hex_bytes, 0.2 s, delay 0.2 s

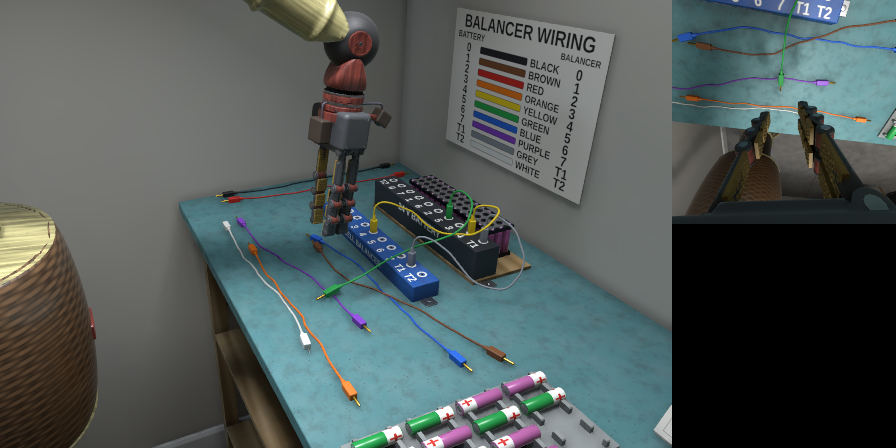R -16 413 836, -14 99 -10, 59 0 -81, 40. Base. Camera 576, 0 45 89, 100 0 0

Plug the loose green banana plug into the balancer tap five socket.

806801803800800800B31800800800
